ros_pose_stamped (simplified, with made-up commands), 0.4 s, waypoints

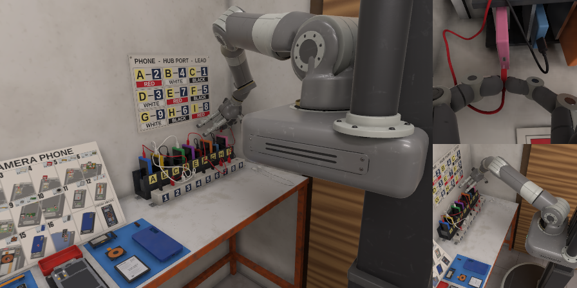R 766 -427 970, 59 -1 -81, 11 99 6, 2, tips 0 -15 156, 30 126 156, 0 10 159, -30 126 155. Base. Camera -153 535 1267, 68 -68 -27, -72 -70 -4
pose: {position: {x: 0.7656, y: -0.4272, z: 0.9701}, orientation: {x: 0.060, y: 0.949, z: 0.014, w: 0.309}}
gripper: {position: 0.0016}
thumb: {thumb_x: 0.0000, thumb_y: -0.0147, thumb_z: 0.1563}
index: {index_x: 0.0303, index_y: 0.1262, index_z: 0.1555}
middle: {middle_x: 0.0000, middle_y: 0.0102, middle_z: 0.1590}
ring: {ring_x: -0.0303, ring_y: 0.1264, ring_z: 0.1554}
base: {forward: 0.0000, left: 0.0000, turn_left: 0.000}

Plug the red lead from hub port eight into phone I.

pose: {position: {x: 0.7647, y: -0.4266, z: 0.9684}, orientation: {x: 0.044, y: 0.948, z: 0.018, w: 0.313}}
gripper: {position: 0.0000}
thumb: {thumb_x: 0.0000, thumb_y: -0.0033, thumb_z: 0.1501}
index: {index_x: 0.0303, index_y: 0.1257, index_z: 0.1561}
middle: {middle_x: 0.0000, middle_y: -0.0099, middle_z: 0.1463}
ring: {ring_x: -0.0303, ring_y: 0.1263, ring_z: 0.1556}
base: {forward: 0.0000, left: -0.0001, turn_left: 0.000}
